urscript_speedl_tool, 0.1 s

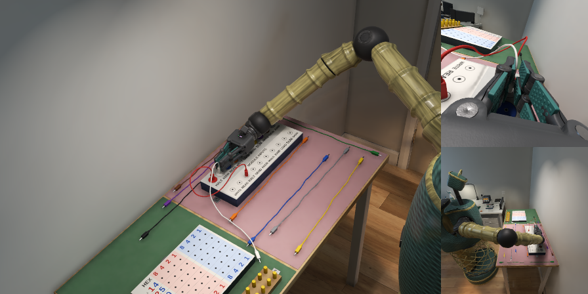R -100 1190 1311, -62 10 -78, -78 0 63, 10. Base. Camera 1270, -6 65 76, 100 9 0

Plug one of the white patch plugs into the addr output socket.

speedl(in_tool([0.009, 0.001, -0.003, 0.00, 0.00, 0.00]), a=5)
rq_move(205)
set_base([0.000, 0.000, 0.00])
